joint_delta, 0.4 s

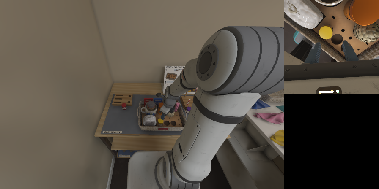R joints 6 7 140 1 33 -53, 380 -28 165, 1 1 -100, 72 -69 0, 51. Torso joints 553. Base. Camera 5 147 748, 71 -2 -70, -3 -100 0

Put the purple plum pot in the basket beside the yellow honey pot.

R655535437536511477517
